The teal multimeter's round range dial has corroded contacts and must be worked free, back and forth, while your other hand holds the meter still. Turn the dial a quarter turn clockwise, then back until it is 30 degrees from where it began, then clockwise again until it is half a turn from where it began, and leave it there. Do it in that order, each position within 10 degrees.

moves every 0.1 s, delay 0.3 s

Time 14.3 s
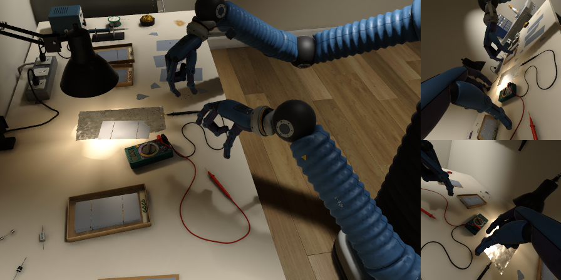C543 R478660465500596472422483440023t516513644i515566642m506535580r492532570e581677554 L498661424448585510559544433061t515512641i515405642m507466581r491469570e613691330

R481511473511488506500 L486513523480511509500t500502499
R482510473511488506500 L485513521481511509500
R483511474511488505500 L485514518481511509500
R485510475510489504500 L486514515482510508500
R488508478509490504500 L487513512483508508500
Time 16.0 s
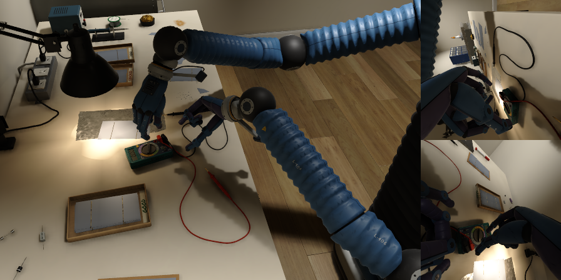C543 R459673443489599506453500412024t516513644i515568642m506535580r492532570e565663529 L482675441423562483522500402061t515512641i515405642m507466581r491469570e599675337

hold
L498500500
R501499498 L493503501
R500500498500500499500 L486507503500499500500
R499501497501500499500 L481510503500498500500
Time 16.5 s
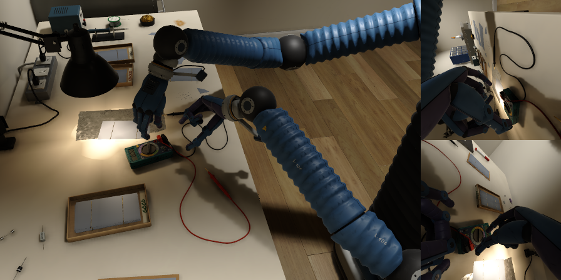C543 R459672442489599506453500412024t516513644i515568642m506535580r492532570e565663529 L482674441423562483522500402061t515512641i515405642m507466581r491469570e599674336

R499501497501500499500 L480511503
R499501496501499499500 L482511502500498501500
R499501496 L484510500
R498502496501500499500 L486510499500498500500
R498502497501500498500 L487509498
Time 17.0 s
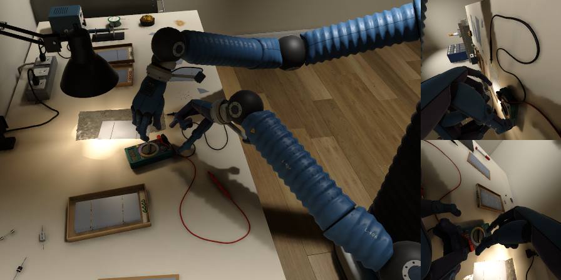C543 R459674442491599506453501412024t516513644i515568642m506535580r492532570e564662527 L473680443424562481524499403061t515512641i515405642m507466581r491469570e596675343

R499502497 L489509498501499500500t500500502i500502500
R499502497500499499500 L493506497t500497502i500505500
R499502496501499499500 L497503497500499501500t500491500i500508500
R498501496 L499500498t500489500i500510500
R498502496501500499500 Li500511500
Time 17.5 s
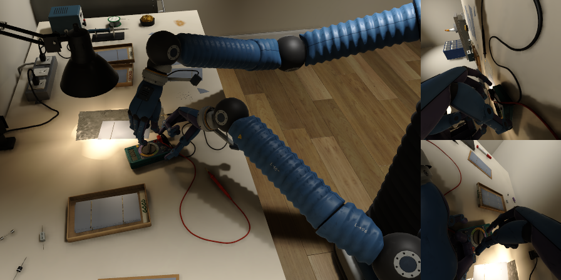C543 R457676440493599508454504411024t516513644i515568642m506535580r492532570e563661524 L465686442425562479527500404061t515512642i515407642m507466581r491469570e595675347

R498502496 Lt500494498i500511500
R499502496500499499500 Lt501504500i500501500
R499501497500499498500 Lt501498503i501507499m500500498r500499498
R499500497 Lt501494503i501510498m500500496r500500496
R499500498501500500500 L501499499t501492502i501510499m500500496r500500496
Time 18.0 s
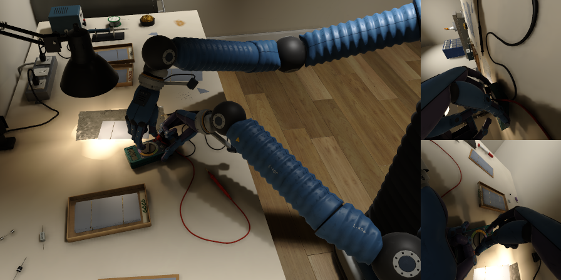C543 R456678438495599509455506411024t516513644i515568642m506535580r491532570e563660521 L465687442424561478528500404050t514506642i515416643m507466581r491469570e595675347

R500500498501500500500 L501500499t500490501i500510499m500500496r500499496
Lt501490501i500511499m500500496r500499496
L501500499t502489501i501512498m500500496
Li501513498m500500496r500499497
L501500500m500500496r500499497
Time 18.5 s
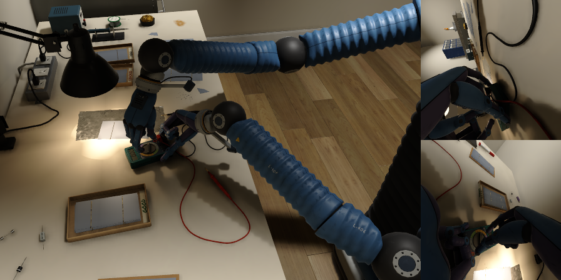C543 R455679438497600509456507411024t516513644i515568642m506535580r492532570e562659519 L465687442424561478527500404048t513505644i515419642m507466575r491468565e595676347

R501499500
R501502501500498500500 Lm500499497r500499497
R501506501500496500500
R501506501
R501504500i500498500 Lt504488503m500498498r500498499
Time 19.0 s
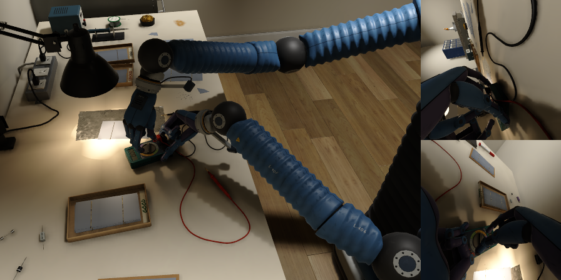C543 R455679438497600509456507411024t516513644i515568642m506535580r492532570e562659519 L465687442424561478527500404048t513506643i515419642m507466569r491467560e595675347

R501501500t499505500i500496500 Lt502489502
R501500500
R501502500t499502500i500498499
R501503500t499504501i501495499m500499498r500500498
R501505500t499506501i501493499m500499496r500500497
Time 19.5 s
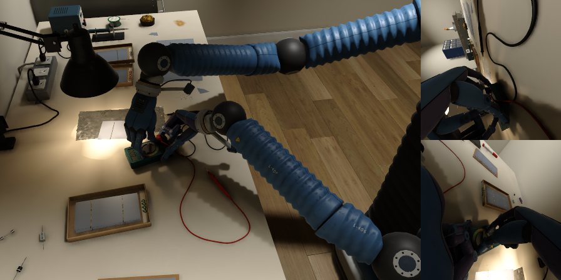C543 R455682438497600509459507409021t516515644i515566642m506536580r492532570e563660519 L465687442424561478527500404049t513505643i515419642m507463566r491464557e595675347

R501507500t499507501i501493499r500500496
R501509501501504499500t499507500m501500496r500501497
R500509501500510498500m501500496r500501497
R500509502499520497500
R500509502499529496500m500499496
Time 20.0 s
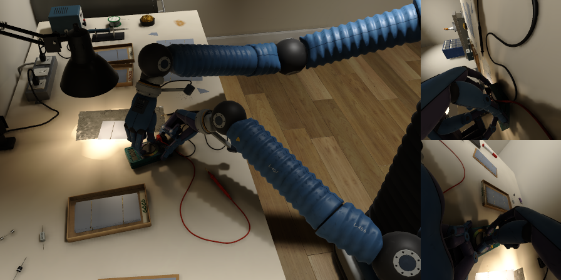C543 R455683438496600508458506409018t516516645i515563641m506535578r492532566e563661519 L465687442424561478527500404048t512504642i515419642m507463566r491464557e595675347

R500509502498533496500
R500509502498534496500
R501509502498534497500
R502509502497533497500 Lt505491503
R502509502497533497500
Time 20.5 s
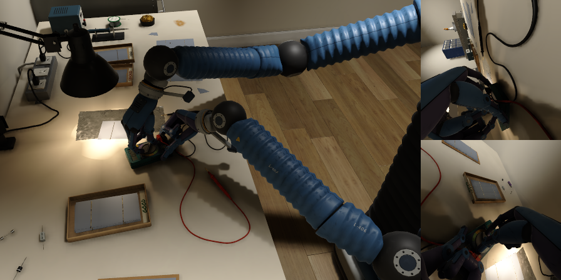C543 R455683438504600504424506436018t515515644i516562640m506536576r491533564e564664519 L465687442424561478527500404048t512504642i515419642m507463566r491464557e595675347

R502509502497534498500
R503509502497534499500e503509491
R503509502496534499500e503509490
R503509501496534499500e503509486
R504509500497532500500
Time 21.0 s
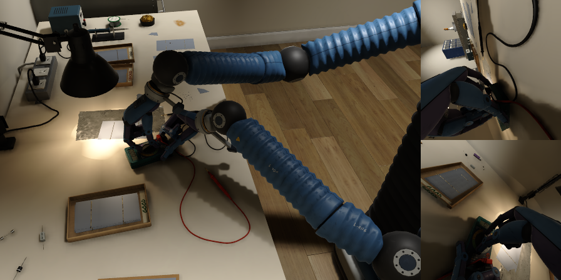C543 R454683438507600494401506484018t514515644i516562640m506536575r491533564e566668518 L465687442424561478527500404047t512503643i515419642m507463566r491464557e595675347

R504509500498525500500
R503509499499516499500
R502509498500508499500
R502509498
hold
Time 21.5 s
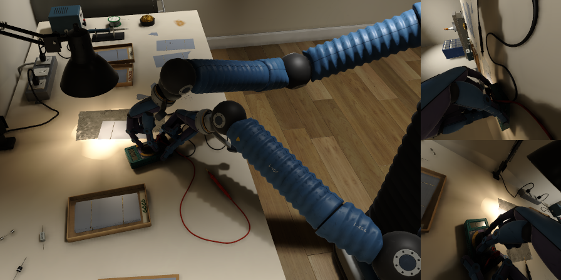C543 R455683439499599484409506541018t515515644i516562640m506535575r491533564e567671512 L465687442424561478527499404047t512503643i515419642m507463566r491464557e595675347

hold
R502509498500496498500
R501509498501490498500
R501509498502481498500
R501509497503474498500
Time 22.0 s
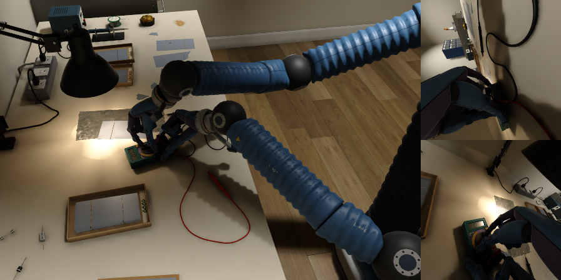C543 R455683439499599484411506545018t515515644i516562640m506535575r491533564e567671511 L465687442424561478527499404047t512503643i515419642m507463566r491464557e595675347

R501509497504470498500
R501509497504469499500e499495510
R502509497504470499500
R502509497504470499500
R502509498504469500500
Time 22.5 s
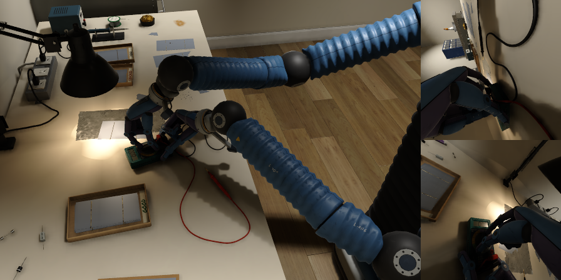C543 R454683439506599491400506505018t516515644i516562640m506535575r491533564e566668517 L465687442424561478527499404047t512503643i515419642m507463566r491464557e595675347

R503509498504470501500
R503509499503478500500 L501501499
R503509499501486499500
R502509500501493499500
R502509500
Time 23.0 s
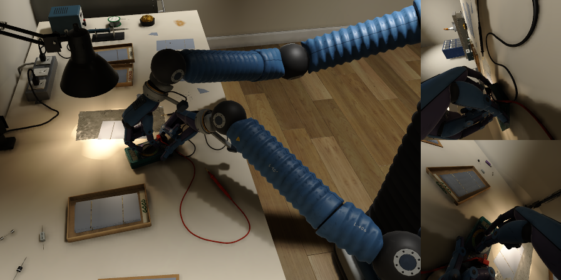C543 R454683438506600502411506454018t516515644i515562640m506535574r491533564e565665520 L465687442424561478527499404047t513503643i515420642m507463566r491464557e595675347

hold
hold
R502509501500504499500
R502509501499509498500
R502509501498518498500
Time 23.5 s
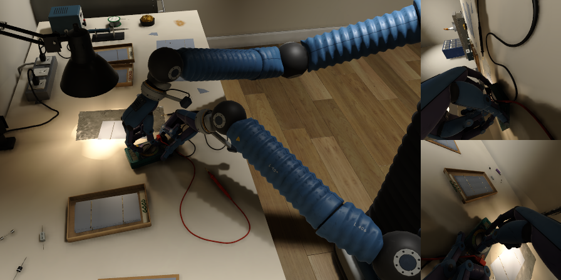C543 R455683438505600503416506447018t516515644i516562640m506535574r491533564e564665520 L465687442424561478527499404047t513503643i515419642m507463566r491464557e595675347

R502509502498526498500
R502509502497530498500
R502509501497531498500e502508492
R503509501497531498500
R503509501497531499500
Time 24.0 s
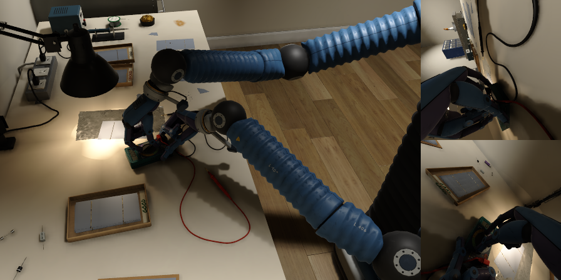C543 R455683438507600498405506468018t516516644i516562641m506535574r491533564e565667519 L465687442424561478527499404047t513503643i515419642m507463566r491464557e595675347

R503509501497531499500
R503509500497529500500
R503509500498522500500
R503508499499514499500t500506501i499497500
R502504499500507499500t500502500i500499500
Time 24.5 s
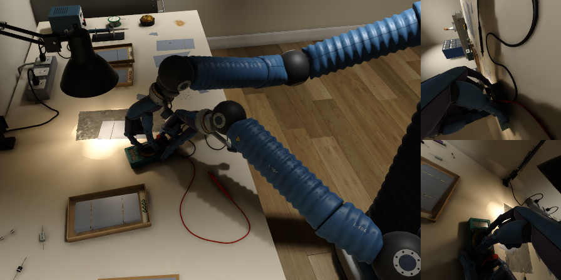C543 R455683439503599486404506528018t515516644i516562641m506535574r491533564e566671514 L465687442424561478527499404047t512503643i515419642m507463566r491464557e595675347

R502500499500503499500t499500500i501500500m500500499
R502494499500500499500t499499500i501501500m500500499
R502488498500498499500i500501500m501500500
R501488499501493500500t499498500i500501500m501500500
R501492499502488500500t499497500i499506501m500500502r500499503e497492505
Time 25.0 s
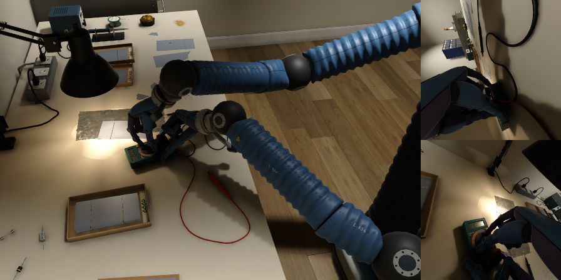C543 R455682439500599484411507544019t515515644i516562641m506535574r491533564e566671511 L465687442424561478527499404047t512503643i515419642m507463566r491464557e595675347

R500496499503477499500i499507501m500499504r500499504
R499496498504467499500m500499504r500499504
R500499499505463499500i500503501m500499504r500500503
R500499498505462500500m500500503 Lt504493501
R501499497504461501500
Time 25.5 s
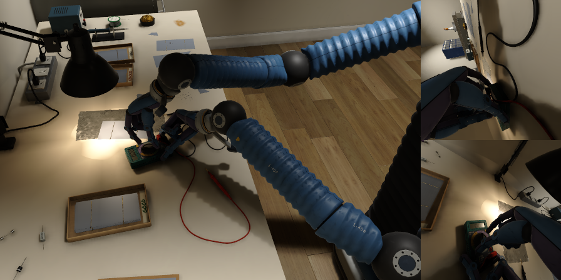C543 R455679438505599488402507520025t516512644i515569641m506535576r492532568e565667515 L465687442424561478527499404047t513503643i515420642m507463566r491464557e595675347

R501499498504461502500i500498500m501500503r500500501
R501499499504462502500i500499500
R502498498503462503500t499504500i500496499m501500500r500500499
R503498498503462503500t499500500i500499500m500500502r500499500
R503499498503463504500t499503500i500499500r500500501
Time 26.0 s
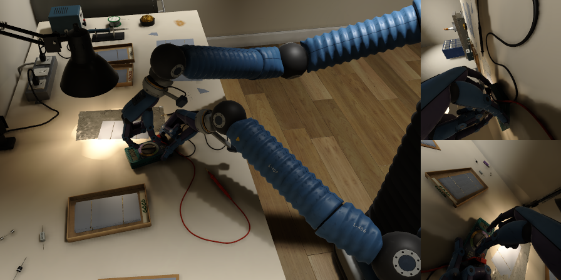C543 R455679438507600503413507452026t516511644i515570642m506535578r492532570e564663519 L465687442424561478527499404048t513505642i515420642m507463566r491464557e595675347

R502499498502472503500t499503500i500497499m500499501r500500499
R501498499501483502500t499500500i499500500m500499502r500501500
R501498500500492501500t499500500i500500501
R501498500500497500500t498504500i500498500m500499500r500500499
Rt498501500i500501500m500499502r500499500
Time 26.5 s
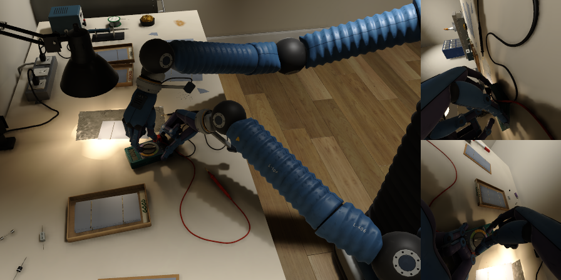C543 R455679438497600509455507411022t516514645i515566641m506535578r492531570e562659518 L465687442424561478527499404048t513505642i515420642m507463566r491464557e595675347

Rt499501500
Rm501500502r500500501
Rm501500502
R502499499
Rt498501500
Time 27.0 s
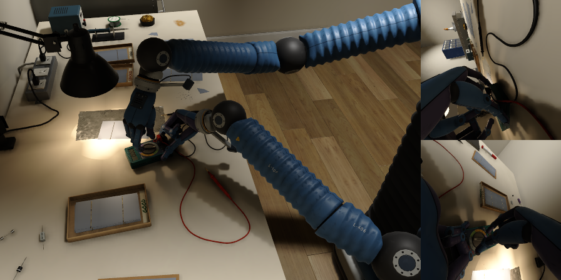C543 R455679438497600509459507409023t516513645i515568642m506535579r492531570e562659518 L465687442424561478527499404048t513505642i515420642m507463566r491464557e595675347

R501499500
hold
hold
hold
R501502499
R502506498e500501498
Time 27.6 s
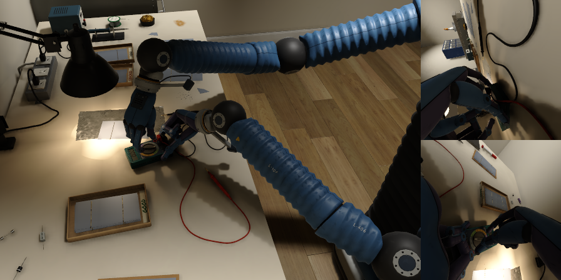C543 R455679438497600509459507409023t517514645i515568642m507535579r492531570e562659518 L465687442424561478527499404048t513505642i515420642m507463566r491464557e595675347

R502507498
R501504499i500498500m500499502
R501502499t498504500i500496500
hold
R501501500t498504500
R501503500i501496499m500499501
